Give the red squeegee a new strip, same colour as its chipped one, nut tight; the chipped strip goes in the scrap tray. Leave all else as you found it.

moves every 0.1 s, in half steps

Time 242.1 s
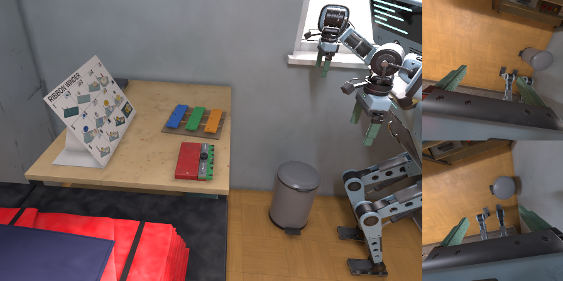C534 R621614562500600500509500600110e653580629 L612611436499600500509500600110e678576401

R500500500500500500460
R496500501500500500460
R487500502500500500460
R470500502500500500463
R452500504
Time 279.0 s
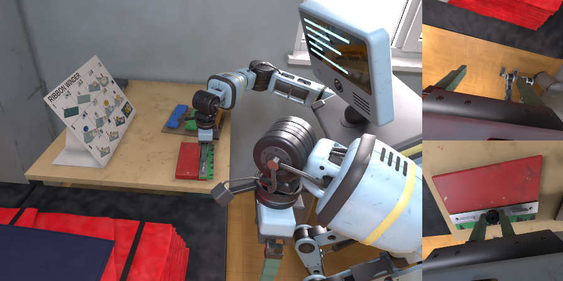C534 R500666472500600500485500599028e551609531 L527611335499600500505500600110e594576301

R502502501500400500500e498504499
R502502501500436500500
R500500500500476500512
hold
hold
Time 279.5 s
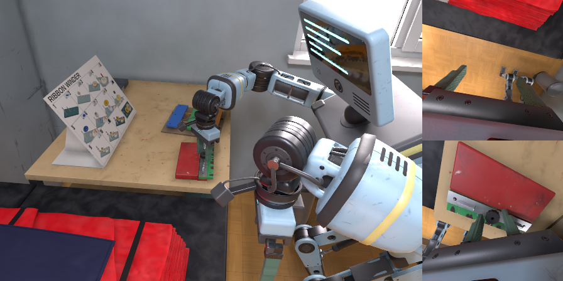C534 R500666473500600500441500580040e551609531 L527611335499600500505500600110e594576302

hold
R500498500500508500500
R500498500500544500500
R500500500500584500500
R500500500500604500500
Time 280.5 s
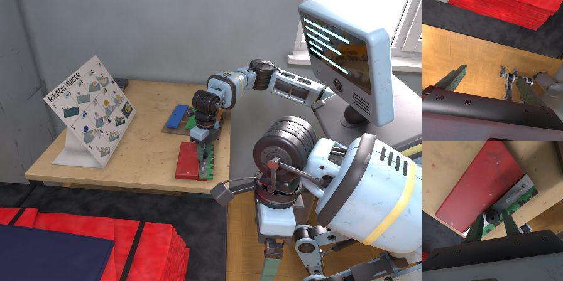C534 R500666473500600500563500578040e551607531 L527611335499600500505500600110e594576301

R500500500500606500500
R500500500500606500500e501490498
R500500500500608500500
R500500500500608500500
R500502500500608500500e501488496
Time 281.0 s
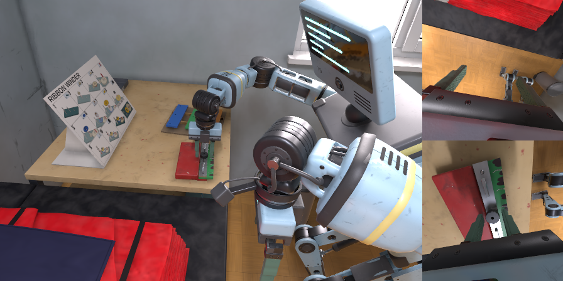C534 R500666472500600500599500490040e551605530 L527611335499600500505500600110e594575301

R500500500500608500500
R500498500500608500500
R500500500500606500500
R500500500500606500500e503484497
R500500500500608500500
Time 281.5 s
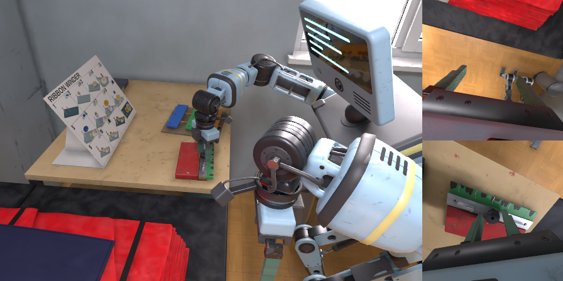C534 R500666472500600500546500411040e552601529 L527611335499600500505500600110e594575301

R500498500500608500500
R500500500500608500500
R500500500500608500500
R500500500500608500500e504482495
R500500500500606500500
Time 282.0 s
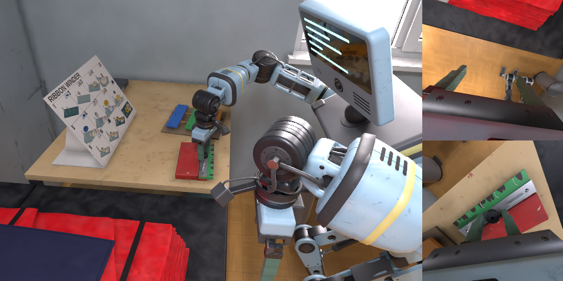C534 R500666473500600500450500414040e552598528 L527611335499600500505500600110e594576301

R501500498500606500500
R500500500500608500500
R500500500500608500500e505480493
R500500500500608500500
R500498500500600500500
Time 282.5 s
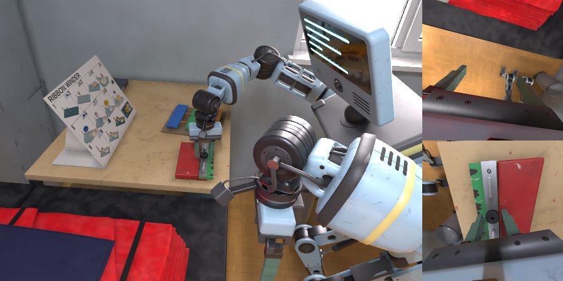C534 R500666472500600500400500495040e553593526 L527611335499600500505500600110e594576302

R500500500500562500500
R500500500498524499500
R500500500
R500500500500500500460
R500500500
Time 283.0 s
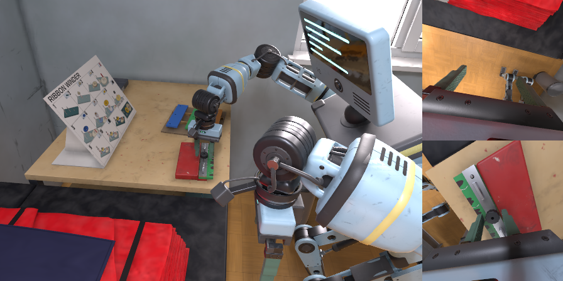C534 R500666472500600500403500523036e553592526 L527611335499600500505500600110e594576301

hold
hold
hold
hold
R500500500500456500500
R500500500499412502500
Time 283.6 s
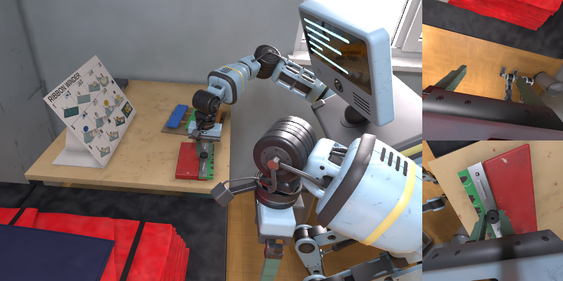C534 R500666472500600500400500502028e553593526 L527611335499600500505500600110e594576301

R500500500499394502500e497514508
R500502500502392501500
R500502500499392502500
R498502499499392502500
R498502499500392500500e499512504
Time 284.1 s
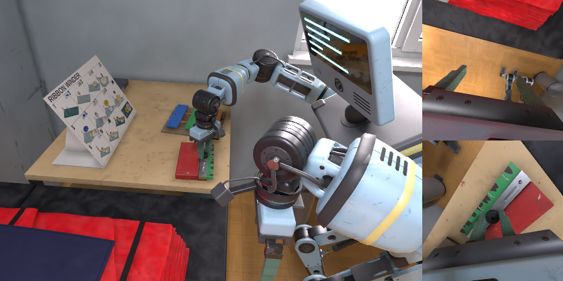C534 R500666472500600500444500417028e552597528 L527611335499600500505500600110e594575301

R500502500499392502500
R500502500499392502500
R500502500500392500500
R498502499500392500500e499512504
R498502499500392500500
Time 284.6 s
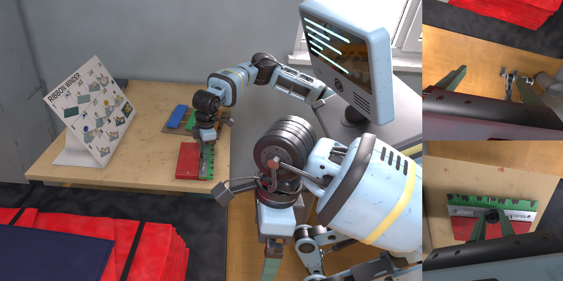C534 R500666473500600500539500408028e552601529 L527611335499600500505500600110e594575301

R498502499499392502500
R500502500499392502500e499510504
R500502500500392500500
R500502500500394500500
R500502500500392500500
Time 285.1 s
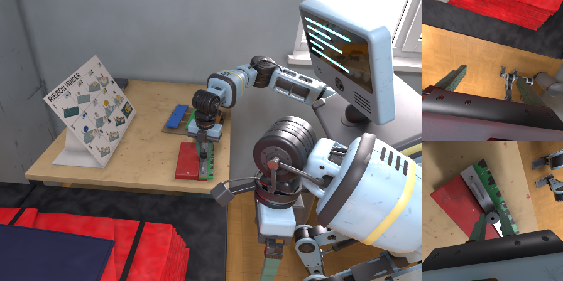C534 R500666473500600500599500483028e551604530 L527611335499600500505500600110e594575301

R501502498500392500500e499508504
R501502498500392500500
R501502498500392500500
R501502498500392500500e498506499
R503502499500392500500
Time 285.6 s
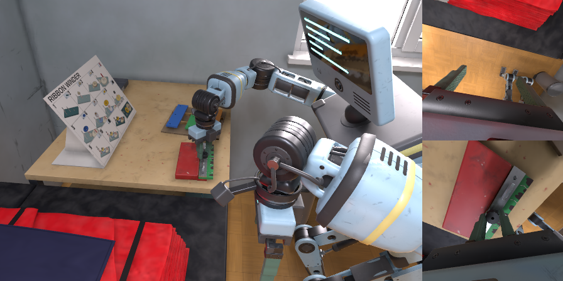C534 R500666473500600500568500573028e551606530 L527611335499600500505500600110e594575301

R503502499500392500500
R502502501500392500500
R500502500500392500500e501504503
R500502500500392500500
R500502500500392500500
